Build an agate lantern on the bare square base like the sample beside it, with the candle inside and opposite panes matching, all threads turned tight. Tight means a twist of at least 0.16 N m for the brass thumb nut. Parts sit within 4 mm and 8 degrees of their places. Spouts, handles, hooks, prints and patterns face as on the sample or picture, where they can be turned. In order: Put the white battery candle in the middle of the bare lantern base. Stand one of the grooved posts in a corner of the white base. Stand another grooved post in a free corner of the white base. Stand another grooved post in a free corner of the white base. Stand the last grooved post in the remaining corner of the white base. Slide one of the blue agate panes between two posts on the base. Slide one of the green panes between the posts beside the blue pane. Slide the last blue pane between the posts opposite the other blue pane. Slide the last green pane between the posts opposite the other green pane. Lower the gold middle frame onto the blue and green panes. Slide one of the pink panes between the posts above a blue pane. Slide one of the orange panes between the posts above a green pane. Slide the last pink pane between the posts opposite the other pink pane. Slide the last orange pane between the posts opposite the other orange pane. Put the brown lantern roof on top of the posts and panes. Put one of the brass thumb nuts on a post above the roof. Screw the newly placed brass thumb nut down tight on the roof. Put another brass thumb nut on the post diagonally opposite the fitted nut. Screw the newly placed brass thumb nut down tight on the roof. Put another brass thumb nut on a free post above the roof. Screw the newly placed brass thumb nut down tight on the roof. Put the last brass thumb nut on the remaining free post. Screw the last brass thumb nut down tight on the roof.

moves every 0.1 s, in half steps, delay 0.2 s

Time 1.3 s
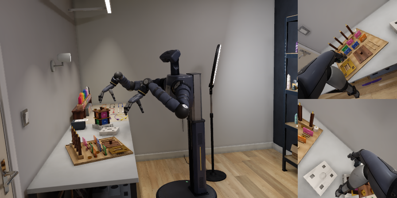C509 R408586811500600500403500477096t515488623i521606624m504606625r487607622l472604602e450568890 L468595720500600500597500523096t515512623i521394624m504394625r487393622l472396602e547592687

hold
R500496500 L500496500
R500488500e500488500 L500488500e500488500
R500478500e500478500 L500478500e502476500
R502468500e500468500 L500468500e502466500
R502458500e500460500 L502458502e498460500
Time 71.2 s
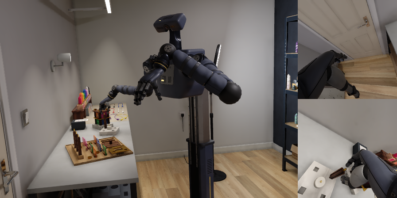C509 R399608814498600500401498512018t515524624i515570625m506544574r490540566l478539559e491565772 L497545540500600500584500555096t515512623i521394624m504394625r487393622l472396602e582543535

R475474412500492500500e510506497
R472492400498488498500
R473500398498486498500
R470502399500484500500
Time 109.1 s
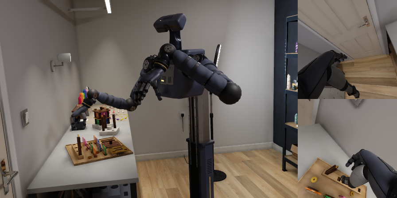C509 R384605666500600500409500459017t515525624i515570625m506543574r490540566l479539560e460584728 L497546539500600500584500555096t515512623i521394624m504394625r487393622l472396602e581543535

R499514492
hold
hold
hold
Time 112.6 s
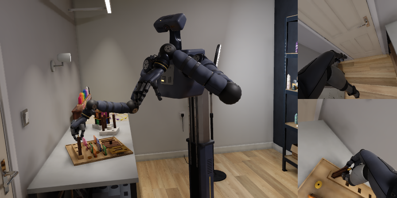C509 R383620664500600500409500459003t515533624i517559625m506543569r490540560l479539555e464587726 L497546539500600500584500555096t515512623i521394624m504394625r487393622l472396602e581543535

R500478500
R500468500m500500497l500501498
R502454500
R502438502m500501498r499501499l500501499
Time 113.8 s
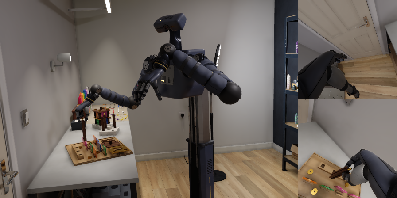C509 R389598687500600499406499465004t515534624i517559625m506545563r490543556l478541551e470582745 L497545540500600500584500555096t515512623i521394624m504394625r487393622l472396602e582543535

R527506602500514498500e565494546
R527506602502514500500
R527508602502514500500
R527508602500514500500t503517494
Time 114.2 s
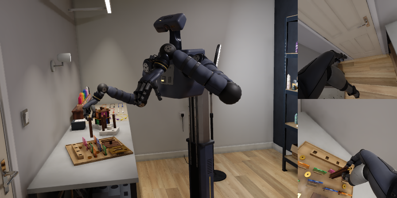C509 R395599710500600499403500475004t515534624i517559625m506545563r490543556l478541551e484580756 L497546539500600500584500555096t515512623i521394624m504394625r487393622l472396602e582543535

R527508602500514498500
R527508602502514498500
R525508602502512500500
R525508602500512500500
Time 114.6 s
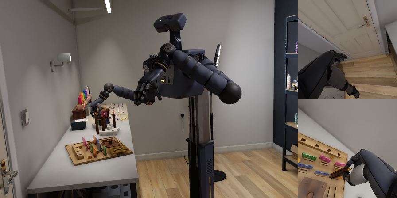C509 R401601732500600499401500485004t516534624i517559625m506545563r490543556l478541551e498579761 L497546539500600500584500555096t515512623i521394624m504394625r487393622l472396602e582543535

R527506602500514500500
R527506602500514500500
R527508602502514498500
R527508602502514498500
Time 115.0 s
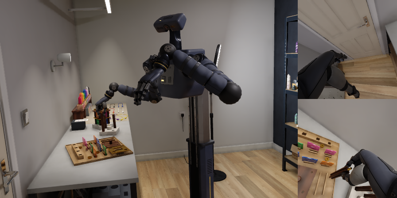C509 R407602755500600499400500495004t516534624i517559625m506545563r490543556l478541551e508577763 L497546540500600500584500555096t515512623i521394624m504394625r487393622l472396602e582543535

R526508600500512500500
R526508600500510500500
R524510594
R520514579502504500500
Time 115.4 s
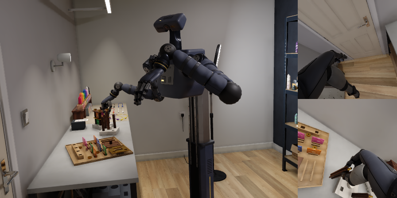C509 R412604778500600499400500505004t516534624i517559625m506545563r490543556l478541551e513574766 L497546539500600500584500555096t515512623i521394624m504394625r487393622l472396602e582543535

R515520558
R510524534
R504518515
R501508504
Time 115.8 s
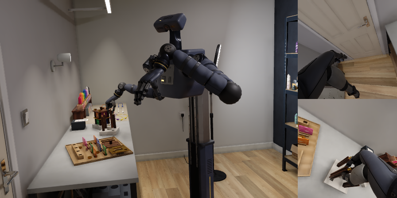C509 R417608793500600500400500507004t516534624i517559625m506545563r490543556l478541551e514572767 L497545540500600500584500555096t515512623i521394624m504394625r487393622l472396602e582543535

hold
hold
R500504500502502502500
R500510500501504504500
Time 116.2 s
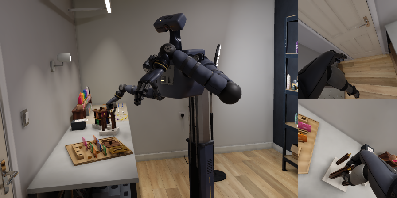C509 R417610795500600500400500507004t516534624i517559625m506545563r490543556l478541551e514573767 L497546539500600500584500555096t515512623i521394624m504394625r487393622l472396602e582543535

R500512500501504504500
R502512500
R500512500
R500512502
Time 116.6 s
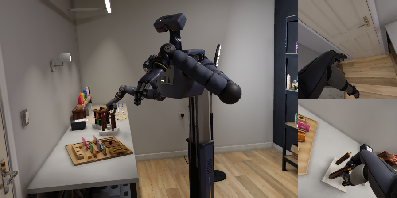C509 R417612795498600501400498510004t516534624i517559625m506545563r490543556l478541551e515574765 L497546539500600500584500555096t515512623i521394624m504394625r487393622l472396602e582543535

R500510502
R500510500
Rt503516495
hold
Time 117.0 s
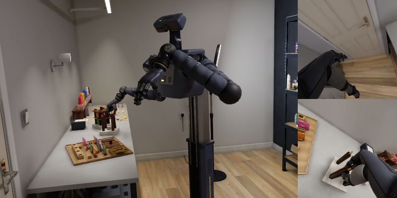C509 R417614795497600501400497510004t516534624i517559625m506545563r490543556l478541551e515575764 L497545539500600500584500555096t515512623i521394624m504394625r487393622l472396602e582543535

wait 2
Rt504527489i504474488m500499501r500500501
R502508500t506539479i507463478
R502512500t507540478i508462477
R500516500t507540478m500500499r500500499
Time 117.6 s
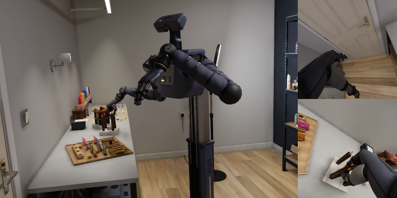C509 R417614795497600501400497509003t516534624i516559625m506545563r490543556l478541551e515575764 L497546539500600500584500555096t515512623i521394624m504394625r487393622l472396602e582543535

R500522500i509461476m500501499
R502528502
R504534502
R504540502t505538479
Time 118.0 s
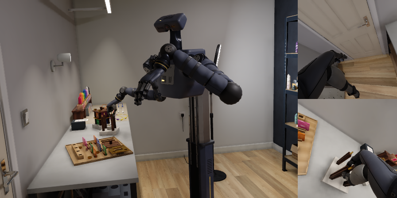C509 R416615794496600502401496509001t516536623i516559625m506545563r490543556l478541551e515575764 L498546539500600500584500555096t515512623i521394624m504394625r487393622l472396602e582543535

R504544502
R505548505
R505546505
R505544505
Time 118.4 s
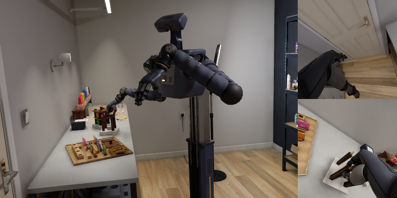C509 R416616794495600502401495509000t516538623i515561625m506545563r490543556l478541551e514576763 L498546539500600500584500555096t515512623i521394624m504394625r487393622l472396602e582543535

R506542503
R506540503
hold
hold
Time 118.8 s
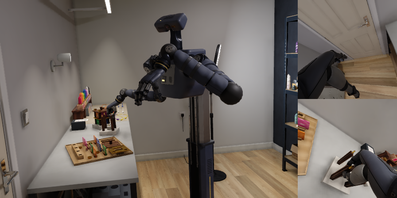C509 R416618794495600502401495509000t515538622i515561625m506545563r490543556l478541551e514576763 L498546539500600500584500555096t515512623i521394624m504394625r487393622l472396602e582543535

R506528503
R506522503
R505518505
R505516505
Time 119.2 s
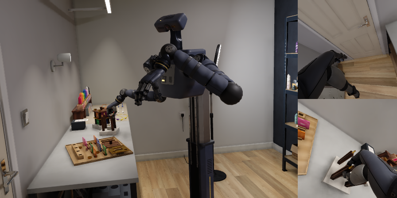C509 R416618794496600502401496509000t515538622i515561625m506545563r490543556l478541551e514576763 L498546539500600500584500555096t515512623i521394624m504394625r487393622l472396602e582543535

R504514502
hold
hold
R504526502
R504536502
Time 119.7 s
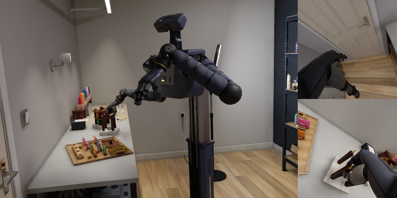C509 R416618795496600501401496509000t515538623i515561625m506545563r490543556l478541551e514576763 L497546539500600500584500555096t515512623i521394624m504394625r487393622l472396602e582543535

R506540501
R506542501
R505544505
R503542504
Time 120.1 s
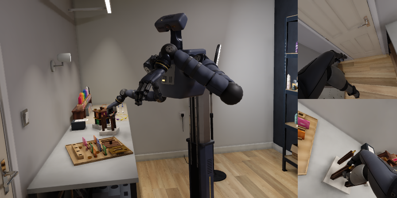C509 R416619794495600502401495509000t515538622i515561625m506545563r490543556l478541551e514577763 L498546538500600500584500555096t515512623i521394624m504394625r487393622l472396602e582543535

R505542505
hold
R505534505
R504528502
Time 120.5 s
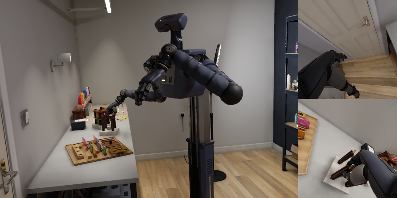C509 R416619794495600502401495509000t515538622i515561625m506545563r490543556l478541551e514577763 L498546538500600500584500555096t515512623i521394624m504394625r487393622l472396602e582543535

R503524504
R503522504
R504520502
hold
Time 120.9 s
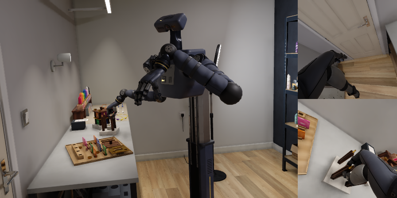C509 R416619795496600501401496509000t515538622i515561625m506545563r490543556l478541551e514576763 L498546539500600500584500555096t515512623i521394624m504394625r487393622l472396602e582543535

hold
R504532502
R504540502
R506544501
R504548502
R503550504
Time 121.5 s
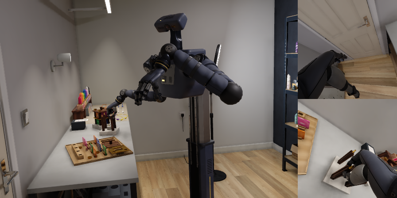C509 R416619794495600502401495509000t515538622i515561625m506545563r490543556l478541551e514577763 L498546539500600500584500555096t515512623i521394624m504394625r487393622l472396602e582543535

hold
R503548504
hold
R503540504
R503534504
R503530504
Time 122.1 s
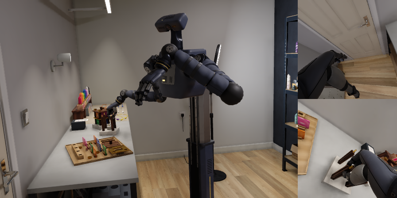C509 R416620794495600502401494509000t515538622i515561625m506545563r490543556l478541551e514577762 L498546538500600500584500555096t515512623i521394624m504394625r487393622l472396602e582543535

R503526504
hold
hold
R504536502
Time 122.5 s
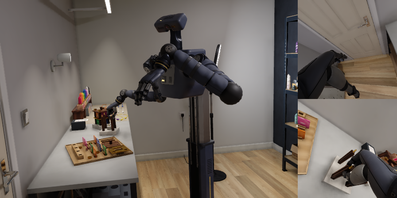C509 R416619794496600502401496509000t515538622i516561625m506545563r490543556l478541551e514577763 L498546539500600500584500555096t515512623i521394624m504394625r487393622l472396602e582543535

R504544502
R504548502
R504550502
R503552504
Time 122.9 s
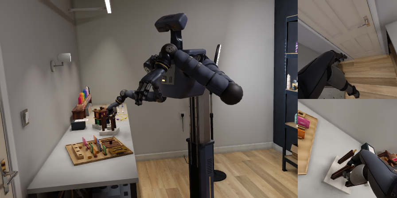C509 R416620794494600502401494509000t515539622i515561625m506545563r490543556l478541551e514577762 L499546538500600500584500555096t515512623i521394624m504394625r487393622l472396602e582543535

R503554504
hold
hold
R503546504
R503540504
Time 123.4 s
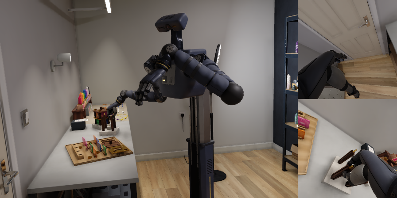C509 R416620794494600502401494509000t515539622i516560625m506545563r490543556l478541551e514577762 L499546538500600500584500555096t515512623i521394624m504394625r487393622l472396602e582543535

R503536504
R503532504
hold
R504532502
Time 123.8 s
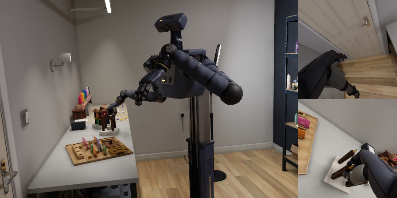C509 R416620794495600502401495509000t515538622i516560625m506545563r490543556l478541551e514577762 L498546539500600500584500555096t515512623i521394624m504394625r487393622l472396602e582543535

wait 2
R506522503
R508516503
R508512503
R510512503
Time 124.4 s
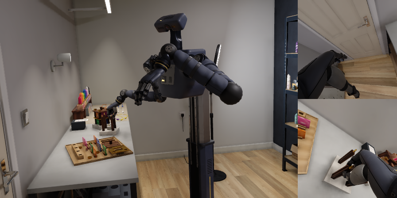C509 R417620794496600501401496509000t515538622i516561625m506545563r490543556l478541551e515577763 L497546539500600500584500555096t515512623i521394624m504394625r487393622l472396602e582543535

R510516501
R510520501
R508526501
R506530503
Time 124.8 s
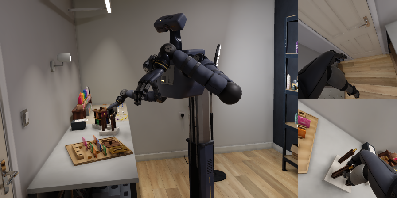C509 R418620795496600501401496509000t515538622i516560625m506545563r490543556l478541551e516577762 L497545539500600500584500555096t515512623i521394624m504394625r487393622l472396602e581543535

R506532503
hold
R506532503
hold
R506526503
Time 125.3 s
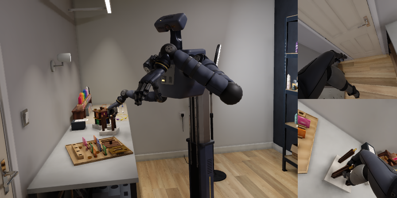C509 R418620795495600502401495509000t515538622i516560625m506545563r490543556l478541551e516577762 L498546539500600500584500555096t515512623i521394624m504394625r487393622l472396602e582543535

R504520502
R502514502
R502510500
R502510500
hold
